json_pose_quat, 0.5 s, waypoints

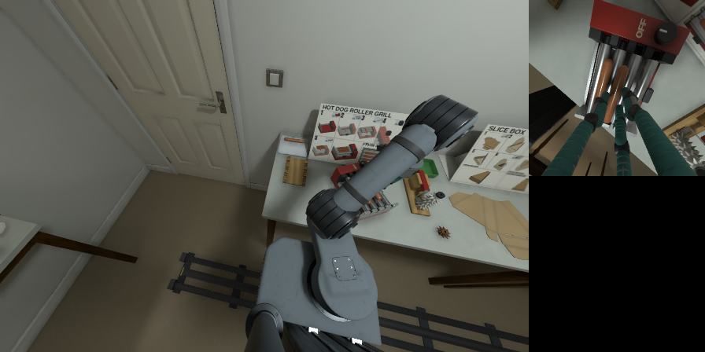R 485 -213 997, -5 11 -99, 100 -5 -6, 29. Base. Camera 9 183 1676, 53 11 -84, 20 -98 0
{"arm": {"position": [0.485, -0.213, 0.997], "rotation": [0.057, -0.724, -0.687, -0.018], "gripper": 0.029}, "base": [0.000, 0.000, 0.000]}

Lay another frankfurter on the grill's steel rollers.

{"arm": {"position": [0.486, -0.212, 0.975], "rotation": [0.054, -0.724, -0.688, -0.015], "gripper": 0.023}}
